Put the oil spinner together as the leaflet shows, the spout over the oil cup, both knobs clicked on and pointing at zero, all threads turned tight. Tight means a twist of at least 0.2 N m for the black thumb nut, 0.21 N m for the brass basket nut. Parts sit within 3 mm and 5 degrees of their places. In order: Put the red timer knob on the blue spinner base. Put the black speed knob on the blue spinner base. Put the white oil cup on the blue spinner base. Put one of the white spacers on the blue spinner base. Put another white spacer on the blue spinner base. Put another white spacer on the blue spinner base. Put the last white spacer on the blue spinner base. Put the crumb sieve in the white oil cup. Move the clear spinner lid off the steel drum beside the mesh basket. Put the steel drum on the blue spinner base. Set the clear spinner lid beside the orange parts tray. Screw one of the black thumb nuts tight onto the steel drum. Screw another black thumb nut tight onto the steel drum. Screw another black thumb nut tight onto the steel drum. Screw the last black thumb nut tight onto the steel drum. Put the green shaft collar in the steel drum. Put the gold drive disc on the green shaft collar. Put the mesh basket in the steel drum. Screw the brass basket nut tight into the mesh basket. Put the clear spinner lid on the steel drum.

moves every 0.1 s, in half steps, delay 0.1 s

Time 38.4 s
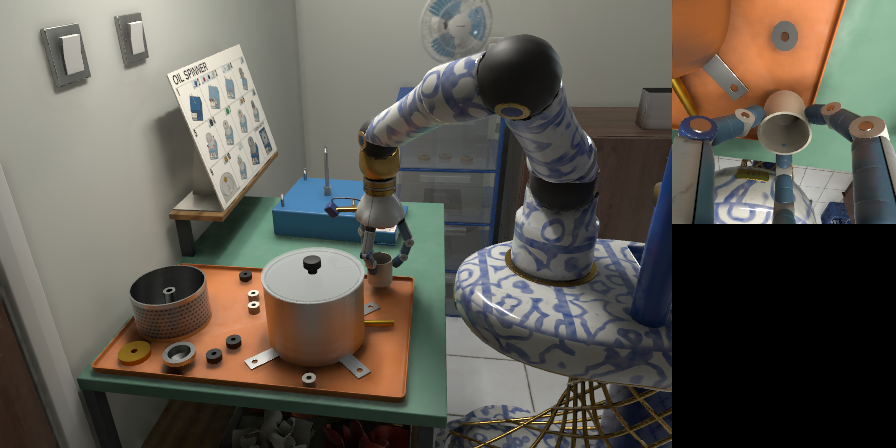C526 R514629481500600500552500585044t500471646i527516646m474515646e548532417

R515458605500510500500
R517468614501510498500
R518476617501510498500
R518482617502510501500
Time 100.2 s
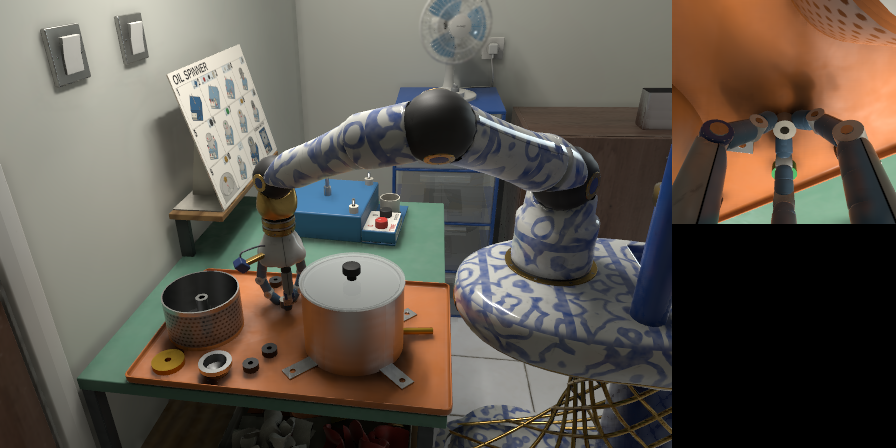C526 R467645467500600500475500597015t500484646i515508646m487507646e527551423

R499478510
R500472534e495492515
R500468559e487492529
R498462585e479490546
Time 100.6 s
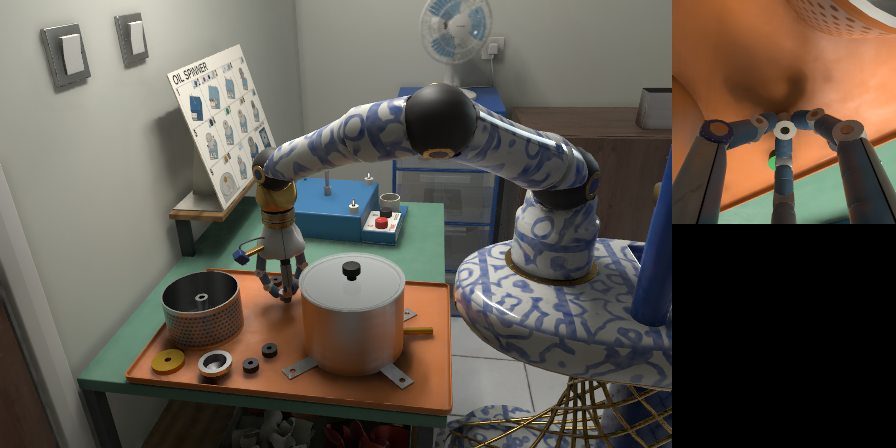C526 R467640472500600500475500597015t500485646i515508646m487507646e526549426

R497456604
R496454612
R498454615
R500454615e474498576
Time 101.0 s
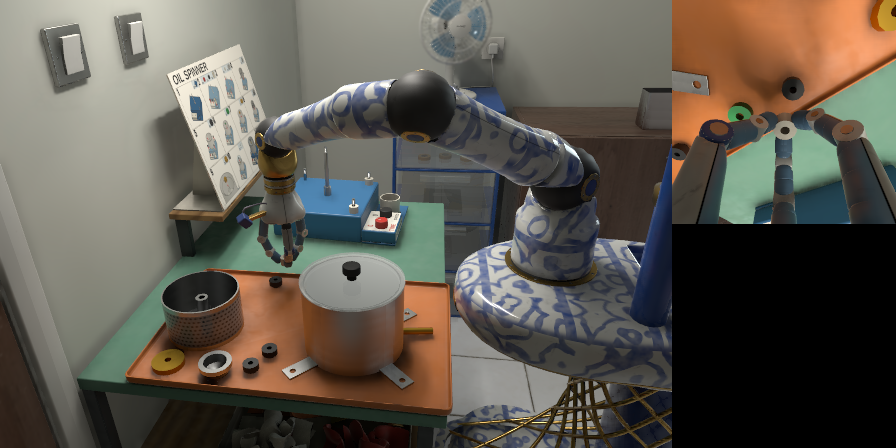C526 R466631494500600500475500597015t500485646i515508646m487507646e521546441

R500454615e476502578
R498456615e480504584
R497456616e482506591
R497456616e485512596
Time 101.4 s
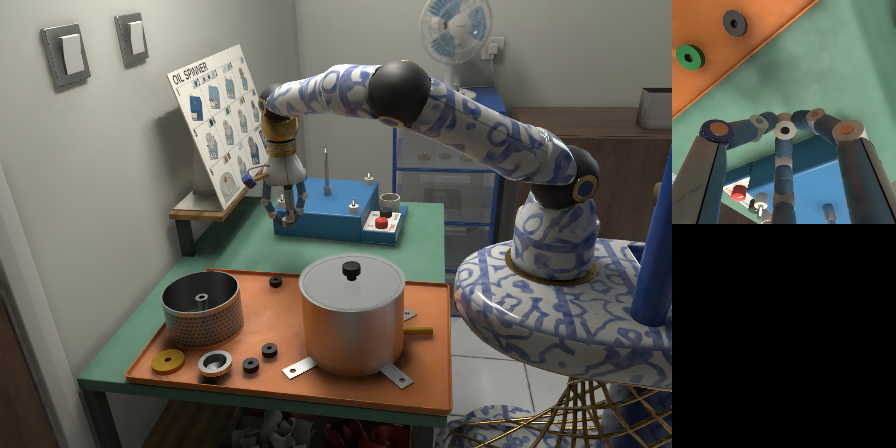C526 R466622518500600500475500597015t500485646i515508646m487507646e517547459

R498458615
R499462611
R499466602
R500478582
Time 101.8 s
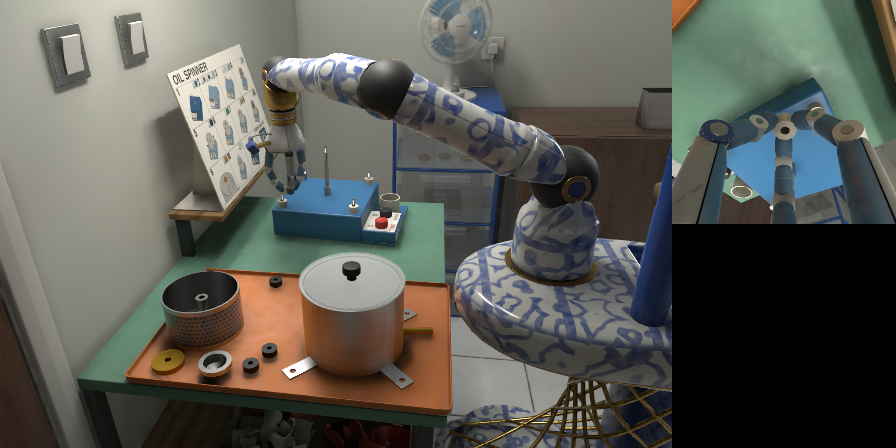C526 R466613542501600500475500597015t500485646i515508646m487507646e516551481

R499488556
R499496529i486491492m513494494
hold
hold
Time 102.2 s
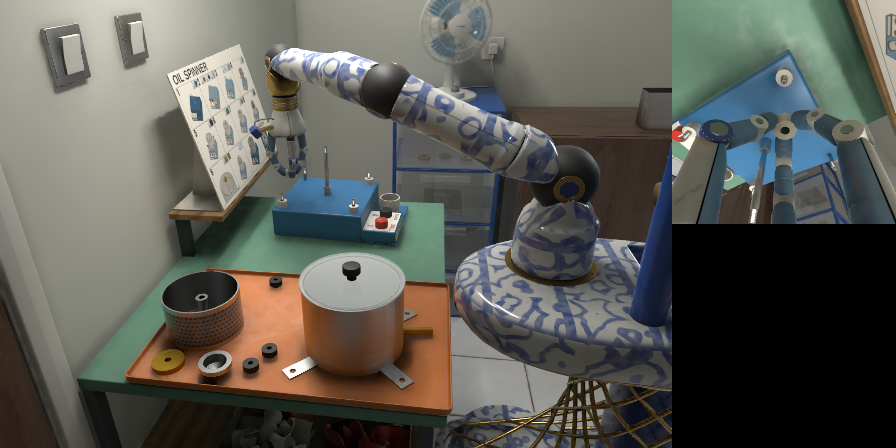C526 R466611552500600500475500597015t500485646i515508646m487507646e517553489

hold
B500497500
B500487500
B501474500
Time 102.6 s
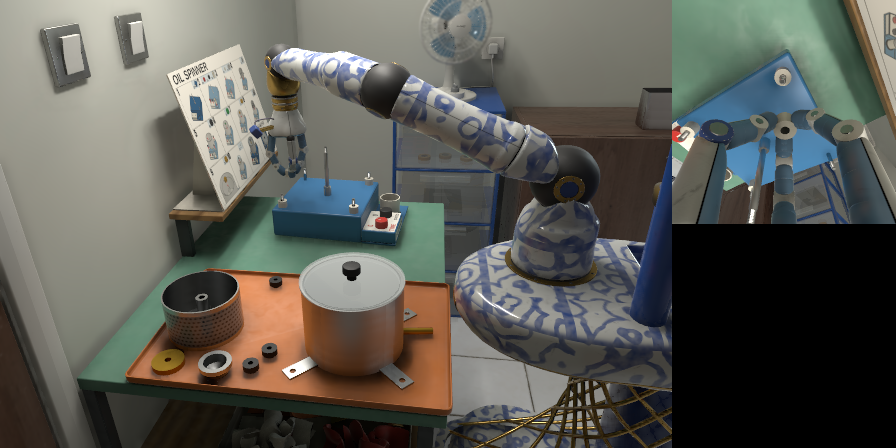C526 R466611553500600500475500597015t500485646i515508646m487507646e518553491

B501462499
B501454499
B500450500
B500450500
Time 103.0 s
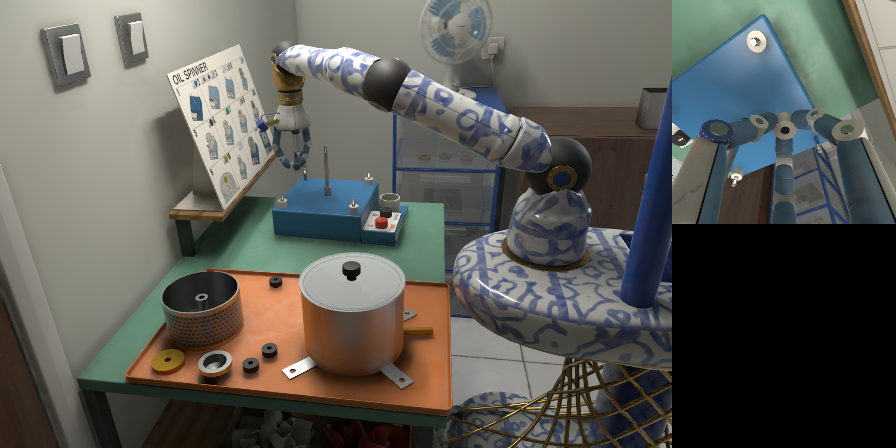C526 R469611570500600500475500597015t500485646i515508646m487507646e521553509

B500455500
B501464500
B501476500
hold
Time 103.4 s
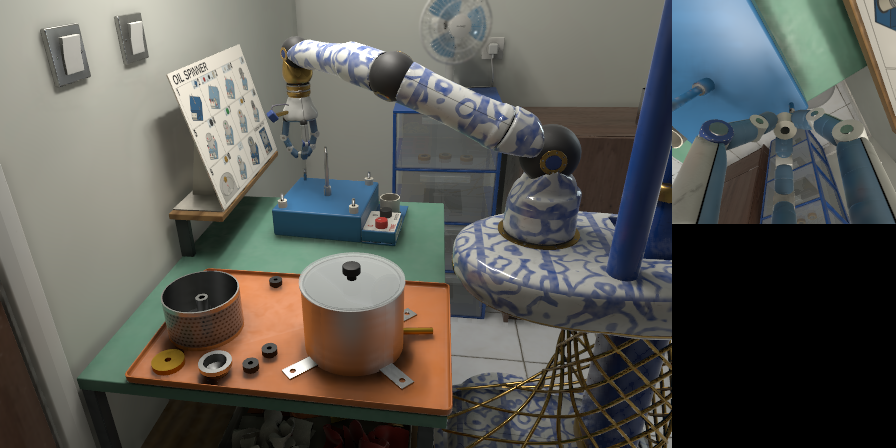C526 R472611587500600500476500597015t500485646i515508646m487507646e523553524

R501498498
hold
hold
hold
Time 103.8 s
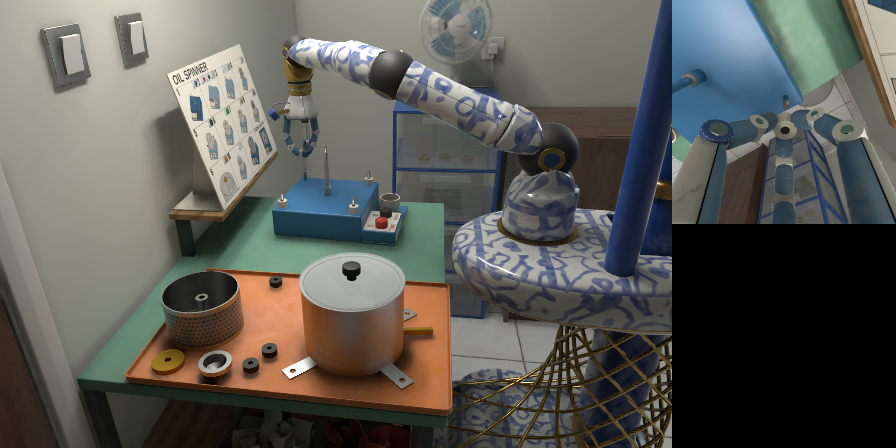C526 R473611588500600500475500597015t500485646i515508646m487507646e524553525

hold
R500512500
R500526500
R500536500
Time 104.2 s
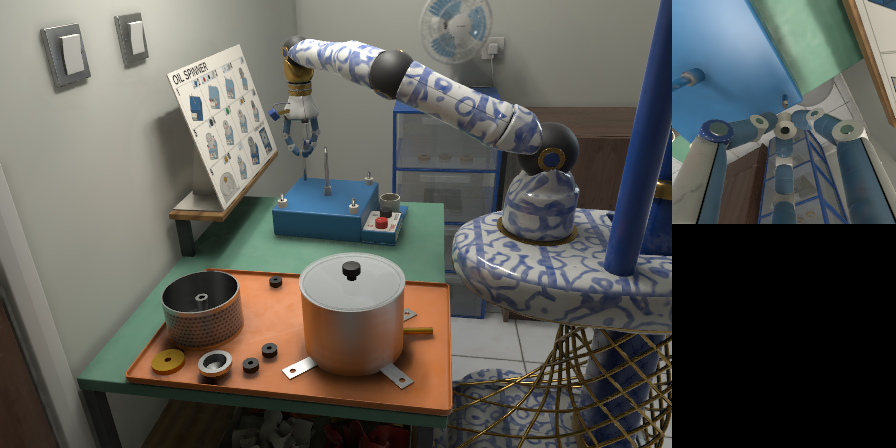C526 R473612588500600500475500597015t500485646i515508646m487507646e523554524

R500536500
R500532500
R500526500
R500514500
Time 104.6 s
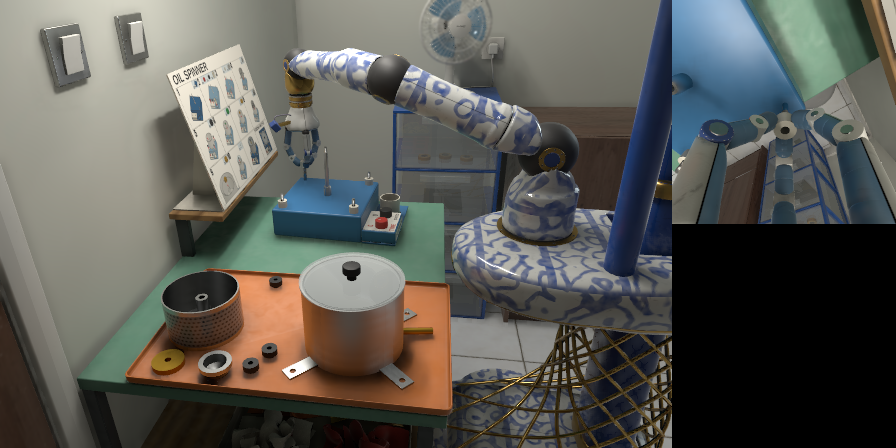C526 R473619588500600500476500597015t500485646i515508646m487507646e522556524

hold
hold
R500500500
Rt501509496i485492491m512494493
hold
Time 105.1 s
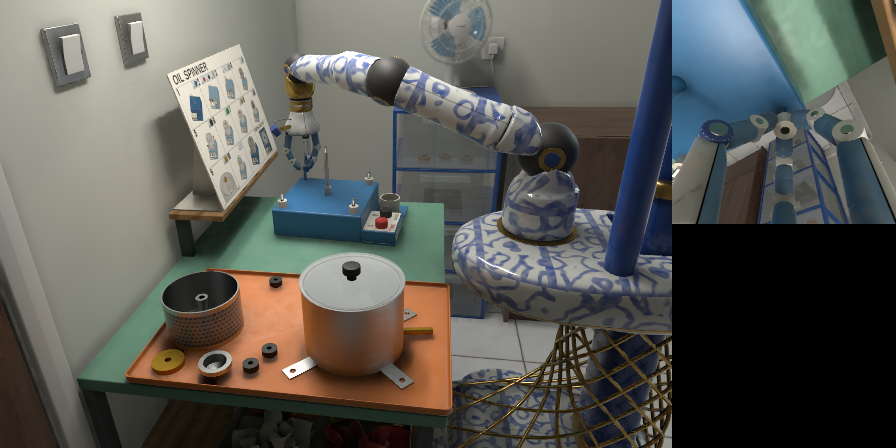C526 R473621588500600500475500597015t500485646i515508646m487507646e522556523

R502500501
hold
hold
R500514500
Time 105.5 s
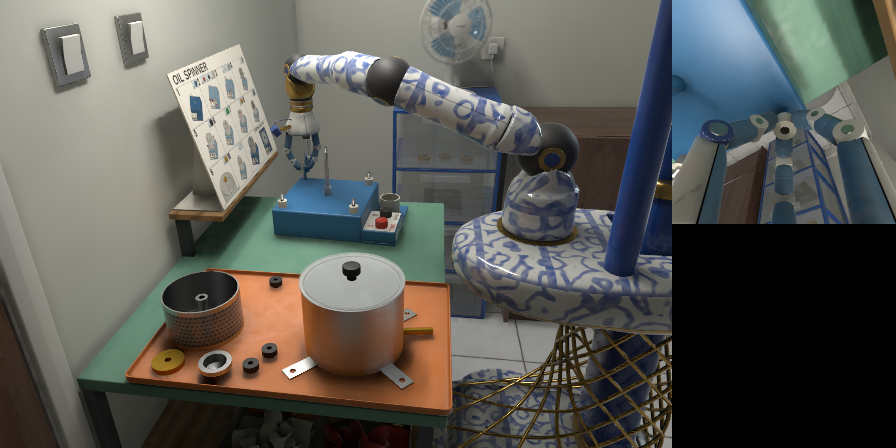C526 R473621588500600500475500597015t500484646i515508646m487507646e522556523

R500530500
R500534500
R502532501t501507497i489494494m509495495
R502518501t500502499i496498498m503498499
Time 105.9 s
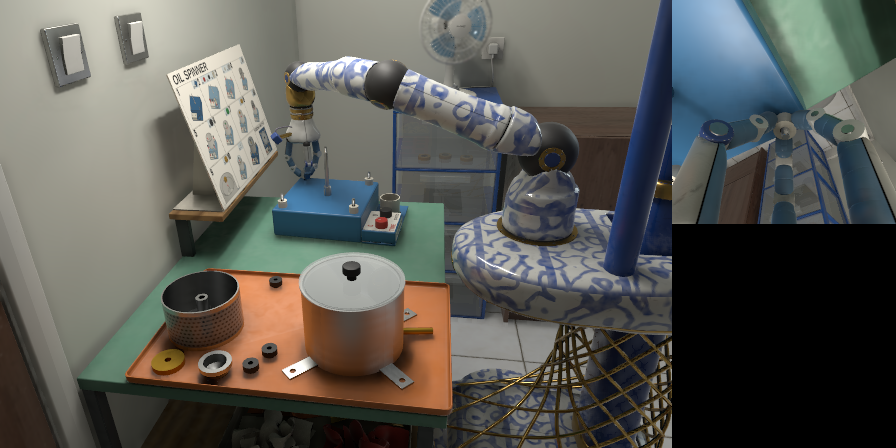C526 R473627588500600500475500597015t500484646i515508646m487507646e521558523

R500506500t500499500i500499500m499500500
Rt500499500i501500500m499501500
Rt500498500i501501500m498501500
Rt500498500i502501500m498501500
Rt500495500i504502500m495503500
Rt500494500i504503500m494504500
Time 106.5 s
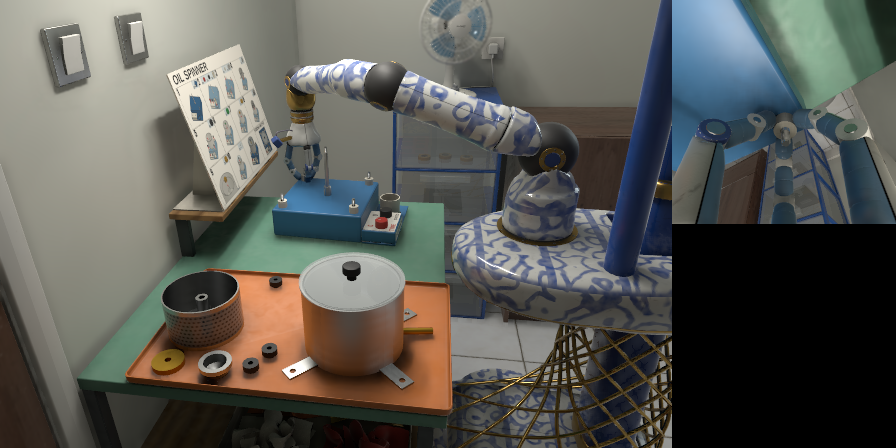C526 R473628589500600500475500597020t500482646i517509646m485509646e521558523

Rt500494500i504504500m493504500
Rt500495501i503503501
Ri503503501m496502501
Rt500499500i499500500m500499500
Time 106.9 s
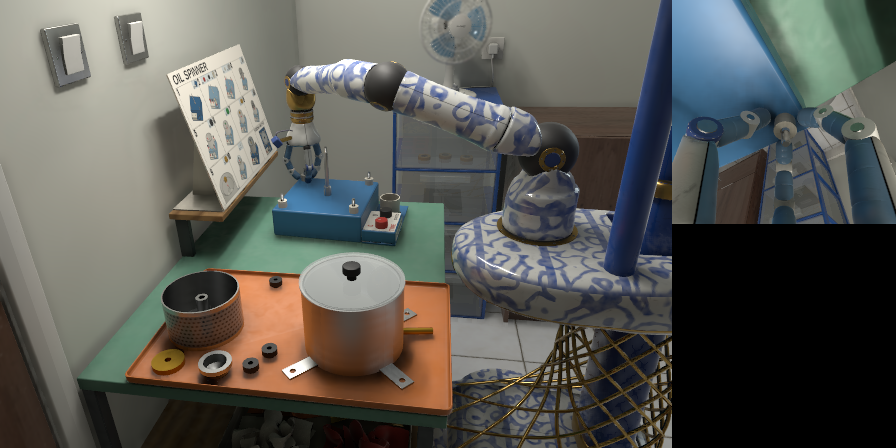C526 R473628588500600500475500597034t500475646i521512646m478513646e521558523

Rt500505498i494496497m507496497
Rt500510497i488493495m513493495
Rt500510496i488493494m513493494
R501496498t500497502i505503503m496502503
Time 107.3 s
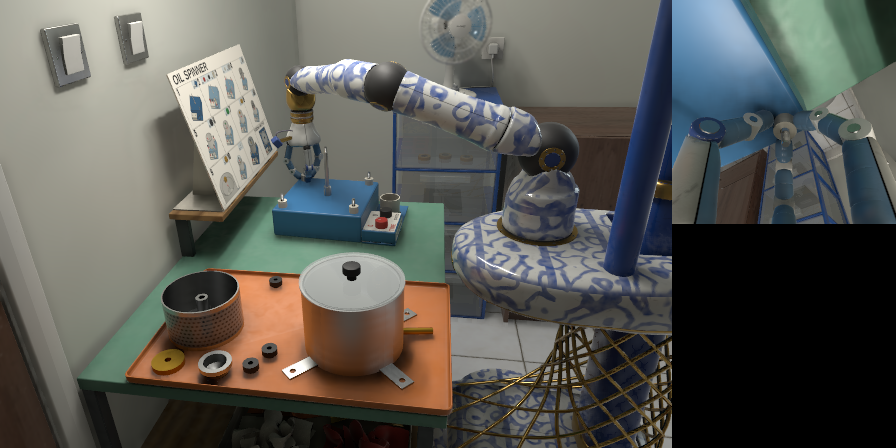C526 R473628589500600500475500597017t500483644i515509644m487508643e521558523

R501478496m492504504
R500456492t500490503i509505503m489507504
R496436478500496500500t500489501i510506501m489507501e505476483
R493426456500492500500t500486500i512507500m488507500
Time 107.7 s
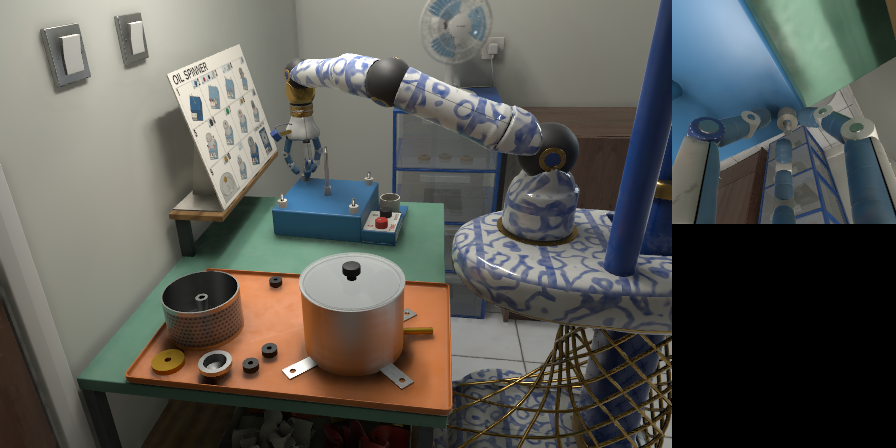C526 R472620586500600500474500597039t500473647i524514647m476514647e522555521

R487436427500490500500t500488500i511506500m489506500
R486454405501486498500m493504500
R482476390501484498500
R482492383498484499500e508476413
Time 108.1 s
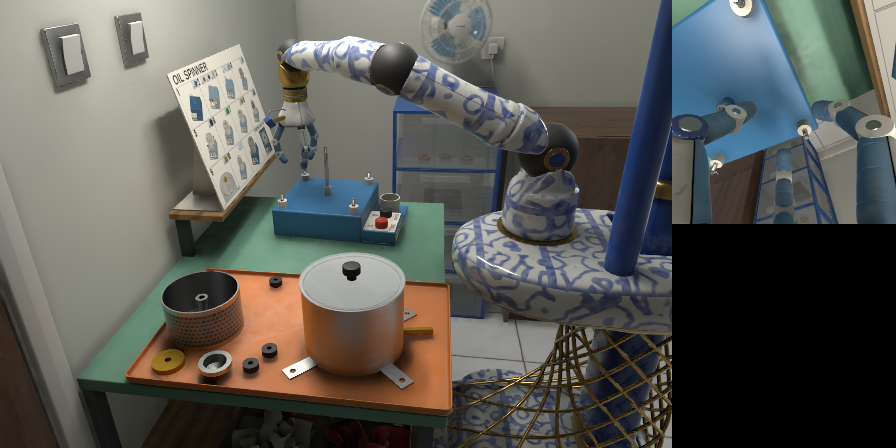C526 R469610568500600501465499594062t500461647i534520647m466519647e524546506

R481502381498482499500e510484415
R481506381501482498500e512488420
R481506381501482498500e517490426
R483506381498484499500e517492432
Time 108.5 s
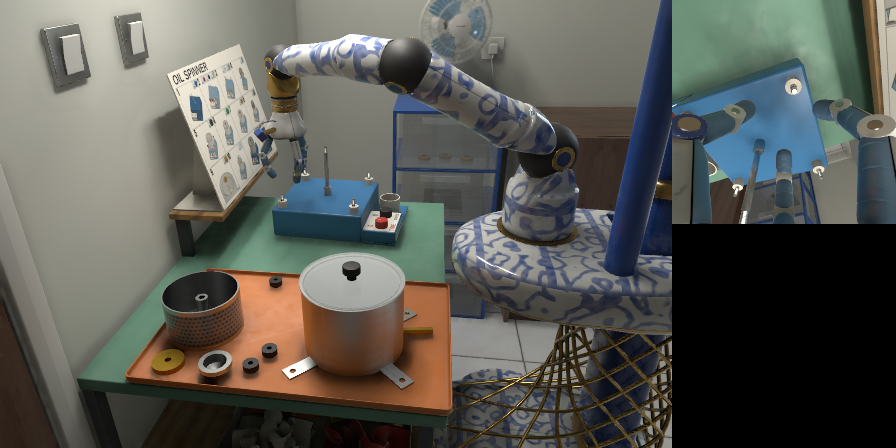C526 R465611542500600501453499588062t500461647i534520647m466520647e526543489

R483508381498484499500e518496436
R483508381498482499500e518498441
R481508381498482499500e517502445
R480508383500482500500
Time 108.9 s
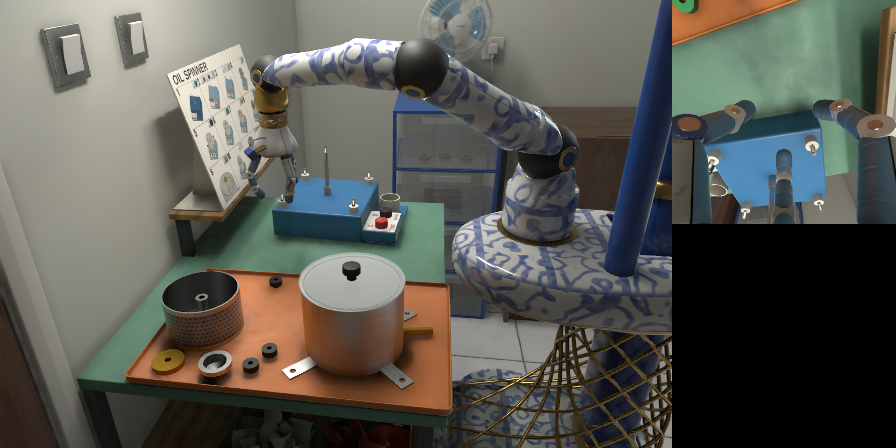C526 R461613517500600500443500582063t500461647i534520647m466520647e530542475

R482508383500484500500
R483508386498484499500
R484508397498484499500
R486510416500488500500e505518470
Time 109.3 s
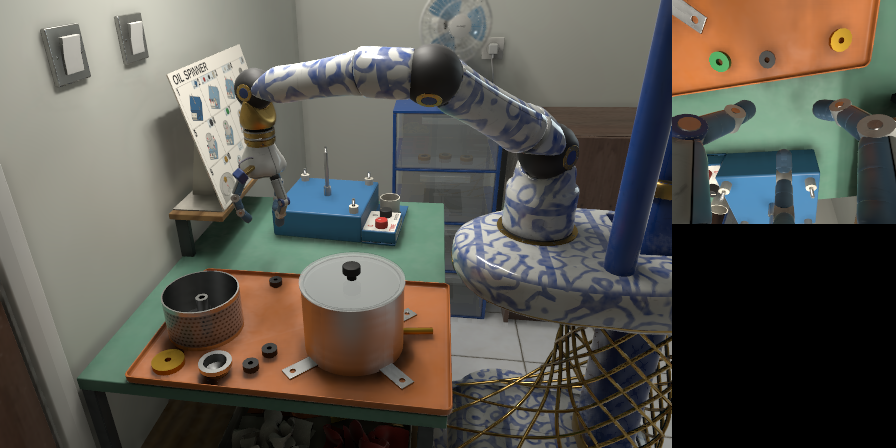C526 R457614493500600500433500574063t500461647i534520647m466520647e533544467

R493514443500492500500e501518477
R495516469
R497512489497498501500
hold
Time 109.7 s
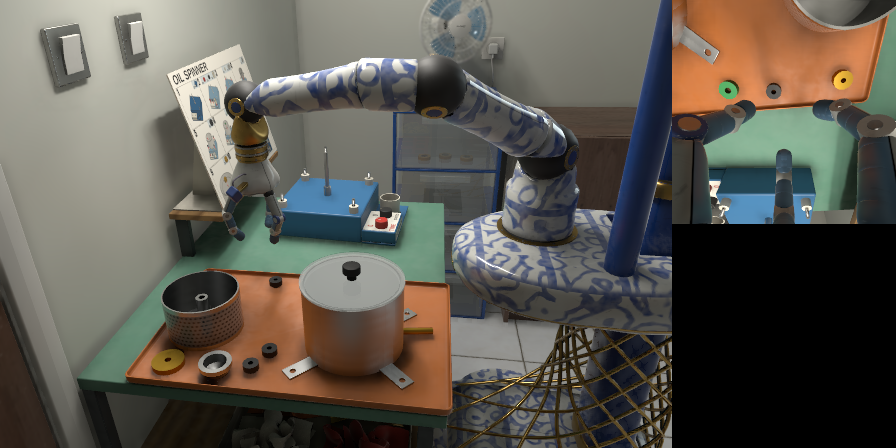C526 R455617485500600500430500572063t500461647i534520647m466520647e533547463

hold
hold
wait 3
R502498501
hold
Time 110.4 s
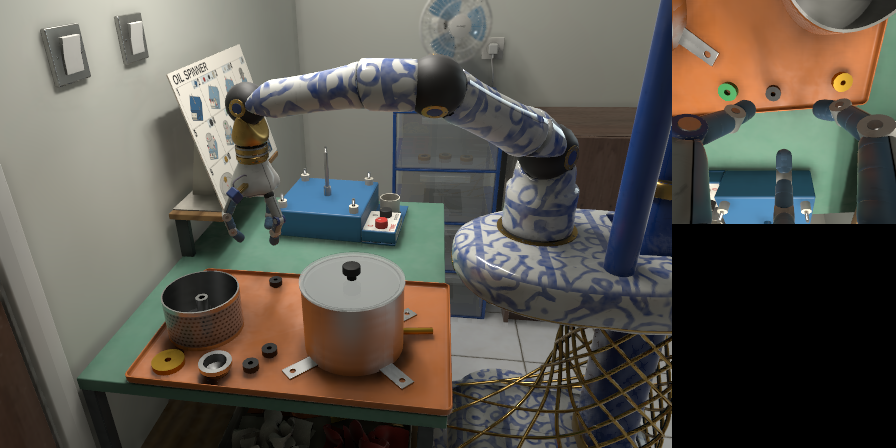C526 R455617485500600500430500572063t500461647i534520647m466520647e533546463

R500498500
hold
hold
B500504500
B500511500
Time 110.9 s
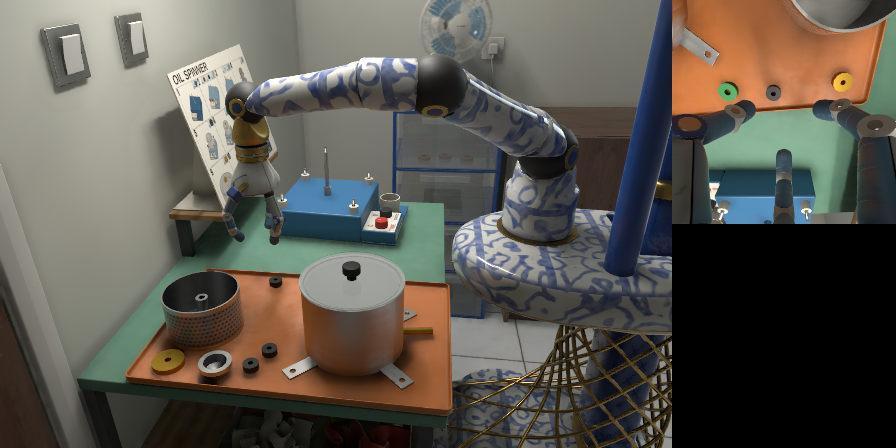C526 R455617485500600500430500572063t500461647i534520647m466520647e533546463

B500519500
B500527500
B500535500
B500541500
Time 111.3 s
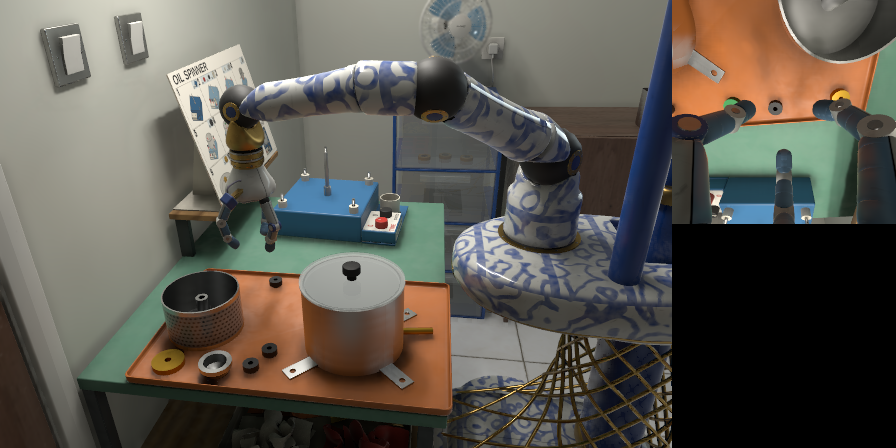C526 R453617474500600500430500572063t500461647i534520647m466520647e531546452

B500545500
B501549500
B501551500
B500552500
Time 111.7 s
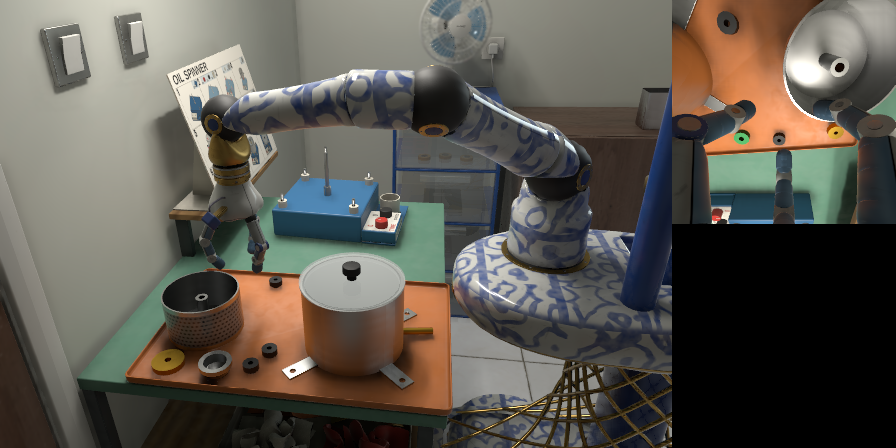C526 R449617454500600500430500572063t500461647i534520647m466520647e527546432

B500552499
B500550499
B500546500
B500541500
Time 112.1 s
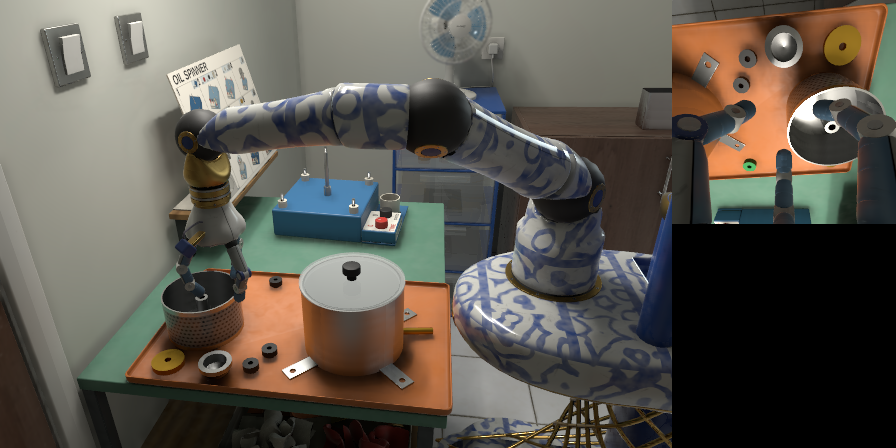C526 R445617434500600500430500572063t500461647i534520647m466520647e523546412

B500536500
R499500502 B500529500
B500521500
B500512500
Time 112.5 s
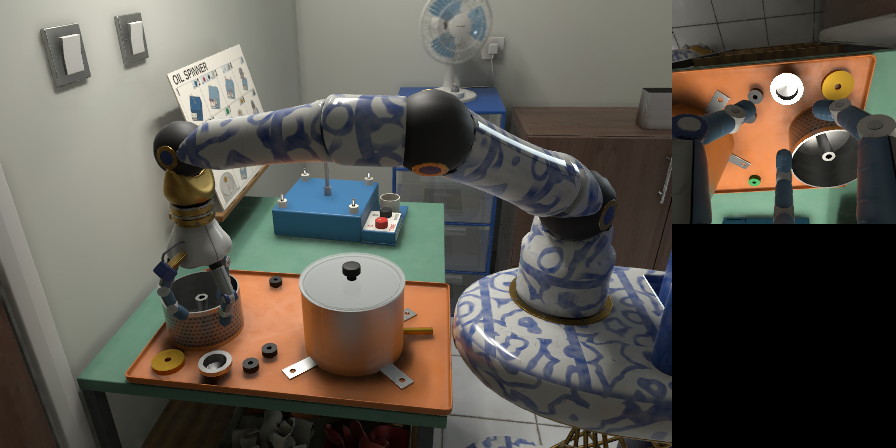C526 R443617421500600500430500572063t500461647i534520647m466520647e521546399

hold
hold
hold
hold
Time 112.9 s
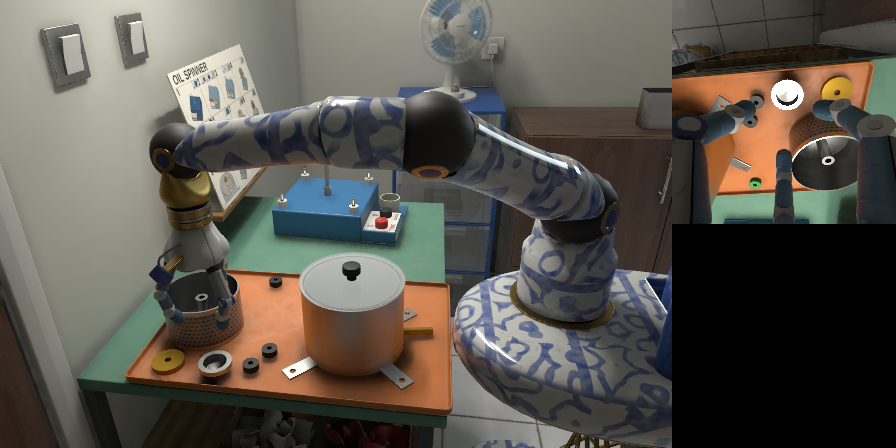C526 R443617420500600500430500572063t500461647i534520647m466520647e521546398

R500510500
R499524502
R499538502
R499548504
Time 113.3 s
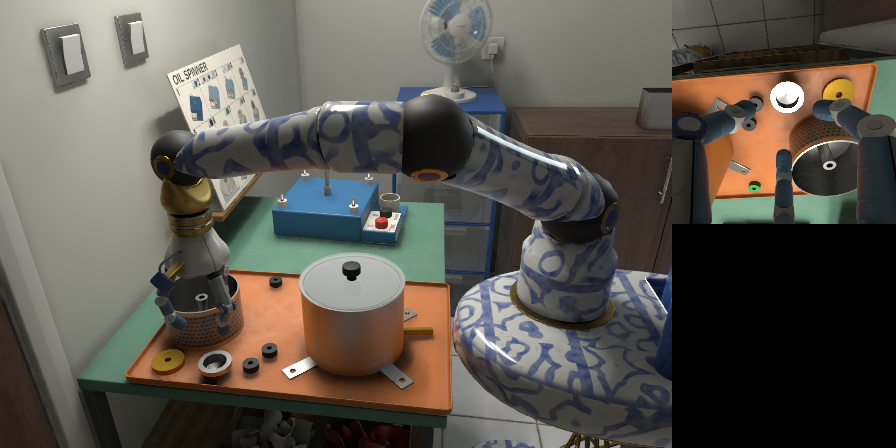C526 R442622421500600500430500572063t500461647i534520647m466520647e520548398

R499554504
R499554504
R499544502
R500534500
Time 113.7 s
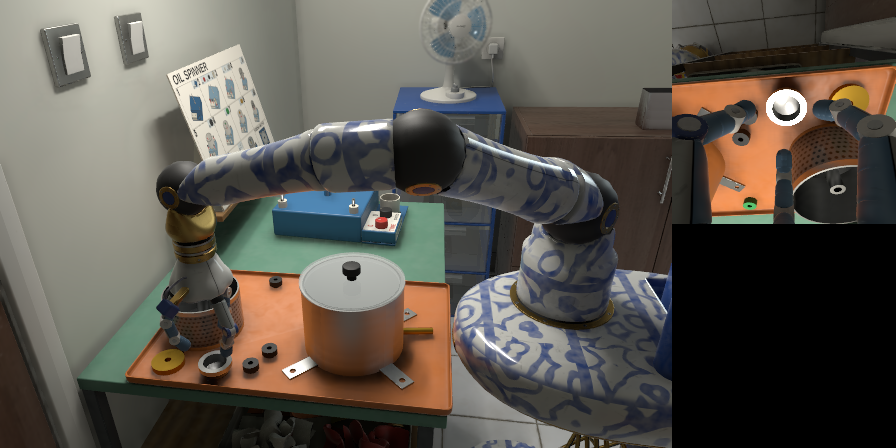C526 R442633421500600500430500572063t500461647i534520647m466520647e518552398

R500518500
hold
hold
hold
hold
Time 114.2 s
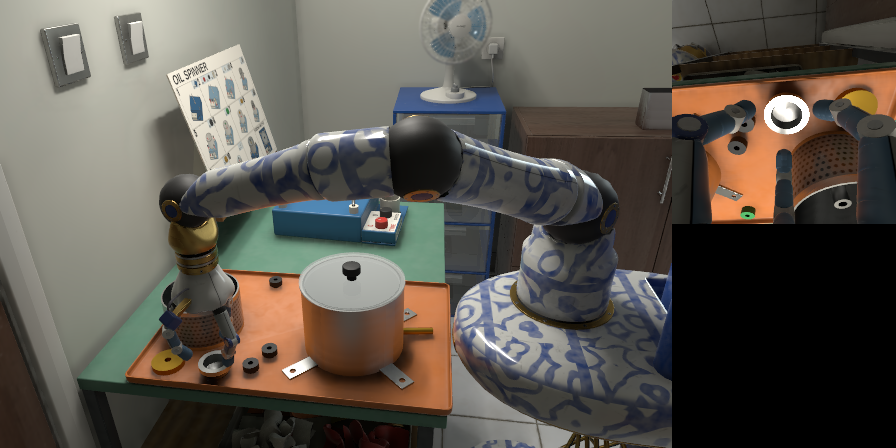C526 R442635421500600500430500572063t500461647i534520647m466520647e517553397

hold
R501500498
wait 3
R499508502
R498520506e492516498
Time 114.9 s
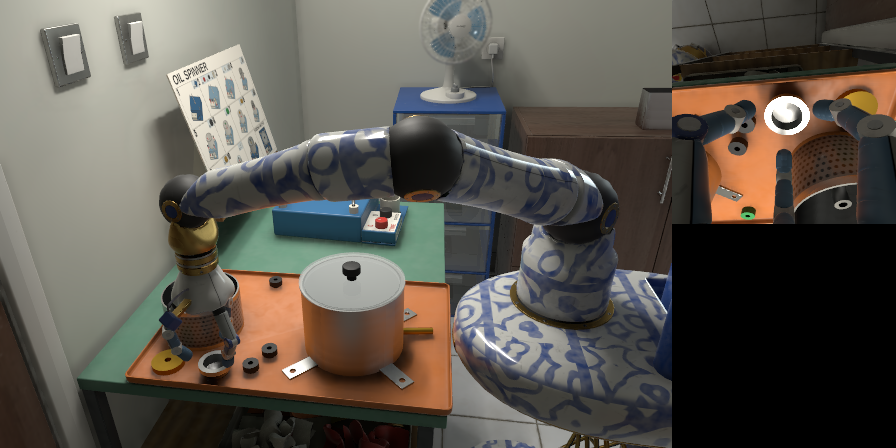C526 R442636421500600500430500572063t500461647i534520647m466520647e517553397

R498528506
R499530504t500503500i497498500m503498500
R499526502t500506500i495497500m505497500
R500522500
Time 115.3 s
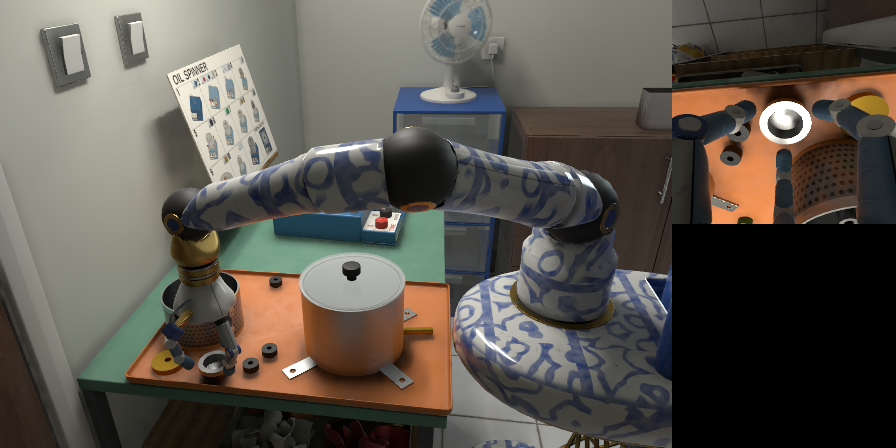C526 R442642422500600500430500572057t500464647i532518647m468518647e516556397

Rt500506500i495497500m505497500
Rt500506500i495497500m505497500
Rt500503500i498499500m502499500
Rt500504498i494497498m506497498
R499500502t500508497i489493496m511493496
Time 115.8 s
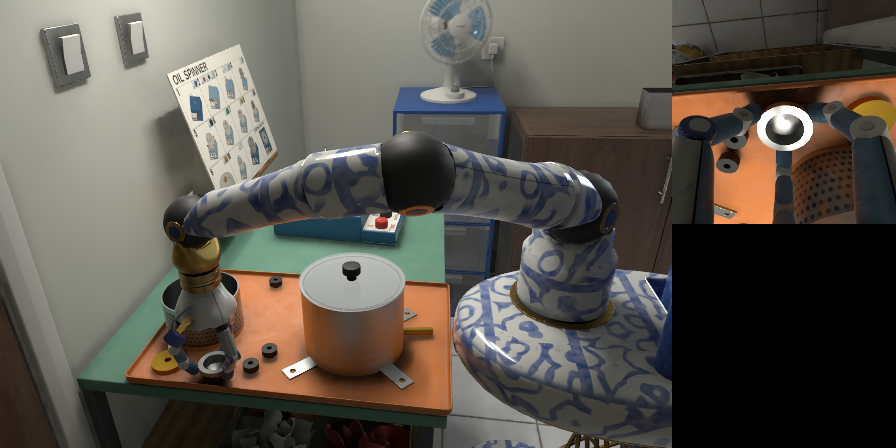C526 R442643422500600500430500572050t500468647i529517647m471517647e516557397

Rt500512496i485491494m515491494
R500500500
hold
R500488500
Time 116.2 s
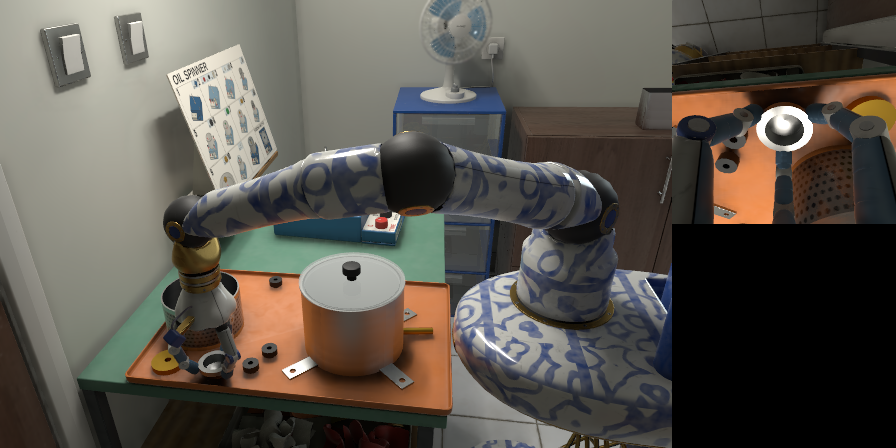C526 R442643422500600500430500572047t500469647i528516646m472516646e516557397

R501470503
R505444506
R508420513
R516404528501498498500e520454510
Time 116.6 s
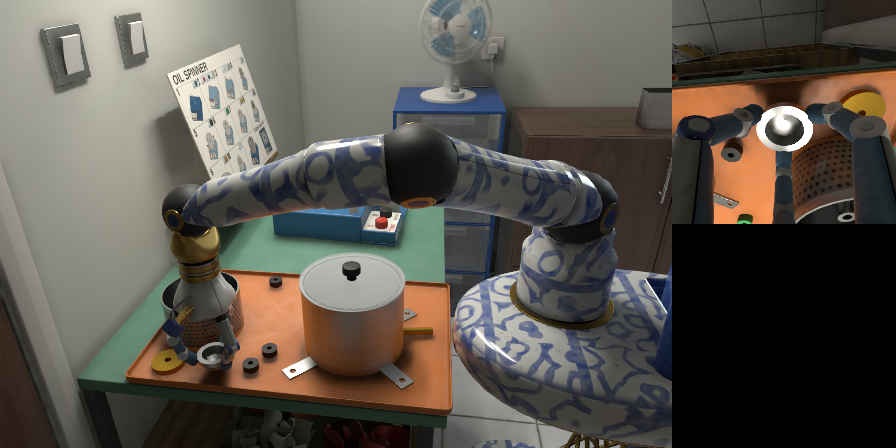C526 R442635423499600500430500572047t500469647i528516646m472516646e518551398

R527400546501496498500e523450513
R537406562501496498500
R547418578501496498500
R554436590501494498500
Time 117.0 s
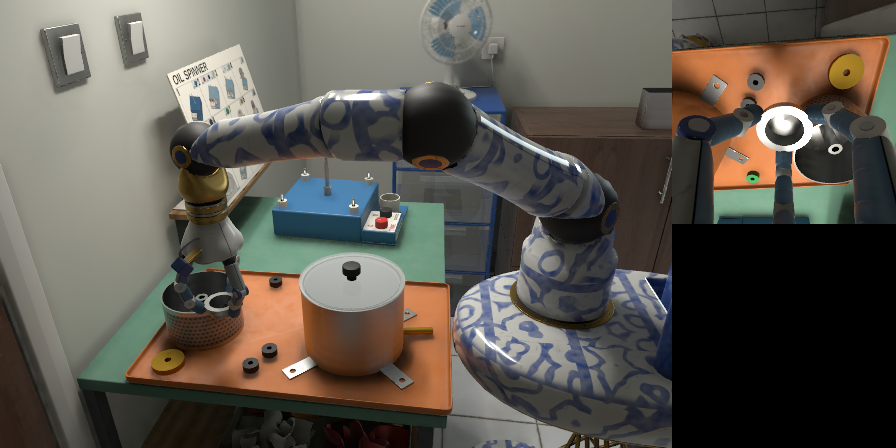C526 R449615433499600500429500570047t500469647i528516646m472516646e524539402

R559452598501492498500
R562466603501492498500e521460534
R563478606501492498500e516468534
R563486606501492498500e513472540
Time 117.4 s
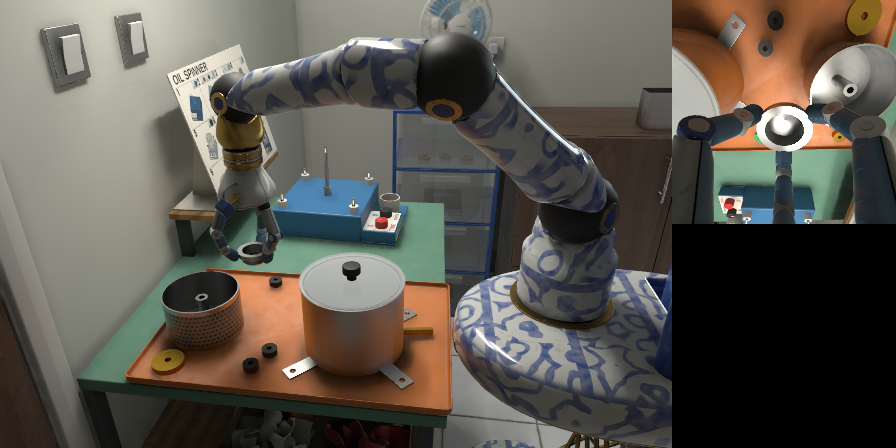C526 R461606454500600500425500566047t500469647i528516646m472516646e529529410

R565492608501492498500e510476543
R565500608503492499500e505480544
R565504606503492499500e502484547
R566508604501492498500e498488552
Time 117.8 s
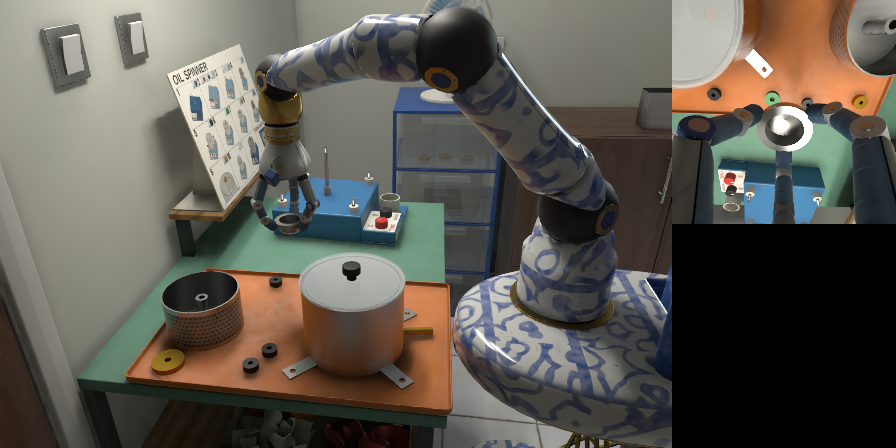C526 R475605476500600500421500561047t500469647i528516646m472516646e530525420

R563512606500492500500e495492555
R563514606502494501500e492496558
R563514606503494499500e492502560
R564514604501492498500e490506566
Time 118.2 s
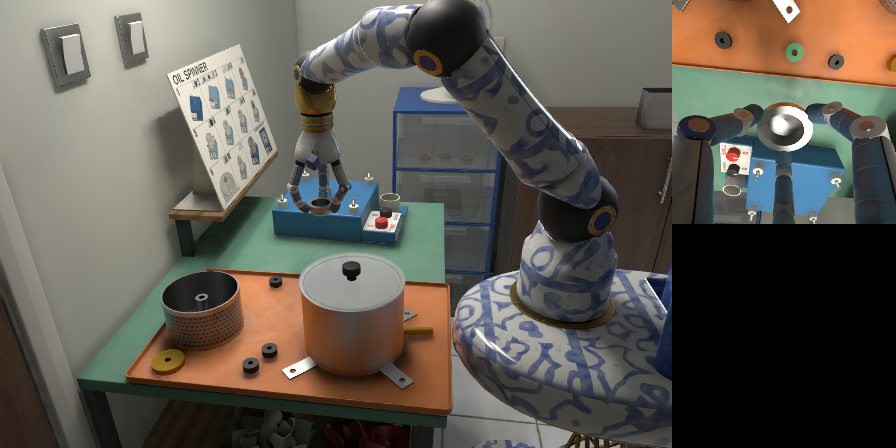C526 R489607498500600500418500557047t500469647i528516646m472516646e529524432

R563516606500492500500e491508570
R564516604502492501500t500511496m515493495e492512573
R564516604503492499500e494516573
R564516604503492499500e496520579
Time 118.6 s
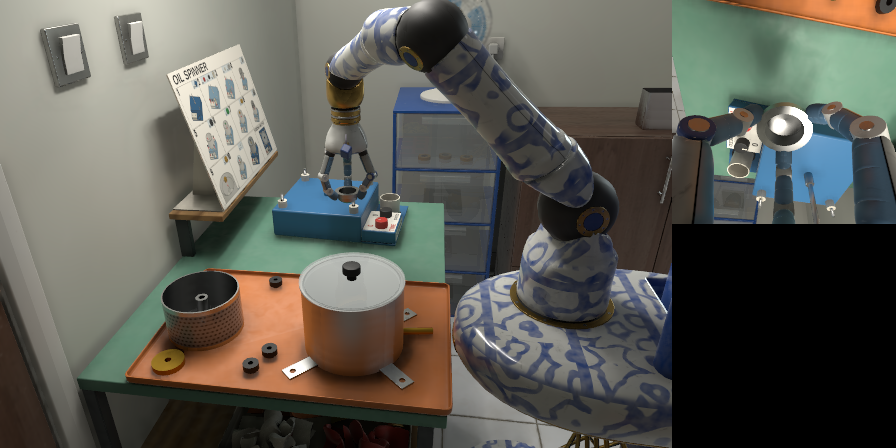C526 R503611520500600499414500552047t500469646i528516646m472516646e527526448

R565516606502492501500e501524584
R564516604502492501500e505528585
R564518604502494501500e510532587
R560518596502494501500e514534584
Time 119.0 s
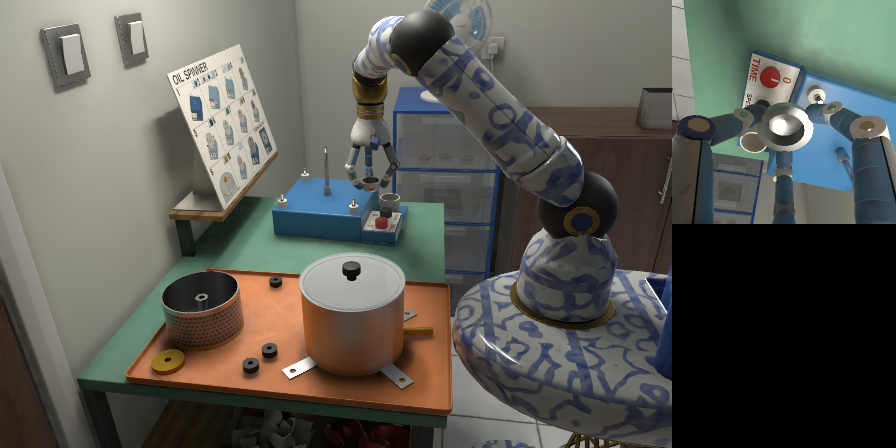C526 R517614542500600500411500546047t500469646i528516646m472516646e528533467

R553516586502494501500e517532574
R539516564502494501500e514528557
R522520538
R511516518
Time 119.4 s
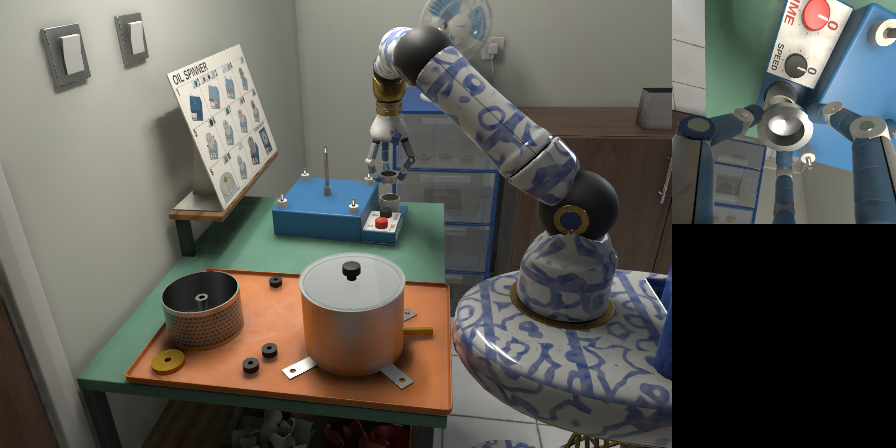C526 R527618559500600500409500542047t500469646i528516646m472516646e531539480

hold
hold
hold
R498514499
